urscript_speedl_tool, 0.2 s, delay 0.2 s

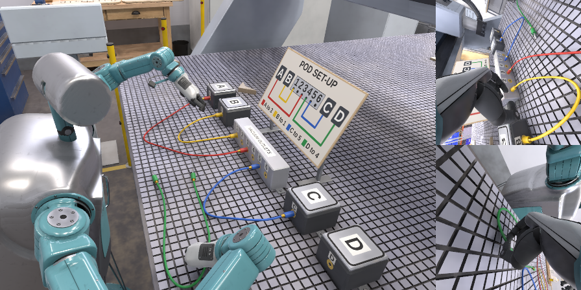R -22 667 478, 7 88 47, -99 -1 16, 0, tips 18 37 107, 19 52 108, 6 45 63. L -64 549 1060, 38 88 30, -62 0 78, 14, tips 17 -27 106, 17 -68 108, 7 -43 74. Base. Camera 677, 1 56 83, 100 -1 0

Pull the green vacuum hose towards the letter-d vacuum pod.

speedl(in_tool([0.018, 0.026, 0.016, -0.12, 0.00, -0.33]), a=5) # right
rq_move(255) # right
set_thumb([-0.015, -0.101, 0.057]) # right
set_index([-0.025, 0.111, 0.058]) # right
set_middle([0.000, -0.009, 0.019]) # right
speedl(in_tool([0.000, 0.000, 0.000, 0.00, 0.00, 0.00]), a=5) # left
rq_move(218) # left
set_thumb([0.000, 0.000, 0.000]) # left
set_index([0.000, 0.000, 0.000]) # left
set_middle([0.000, 0.000, 0.000]) # left
set_base([0.000, 0.000, 0.00])
